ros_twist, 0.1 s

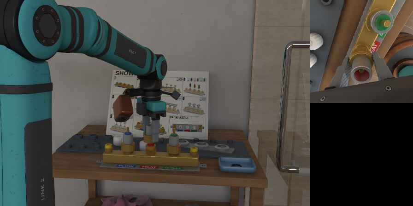R 529 -291 96, 0 0 -100, -92 -39 0, 45. Camera -603 -155 421, 97 -13 -19, -13 -99 1

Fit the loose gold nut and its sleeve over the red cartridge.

twist: {linear: {x: -0.001, y: 0.000, z: -0.022}, angular: {x: 0.00, y: 0.00, z: 0.00}}
gripper: {position: 0.031}
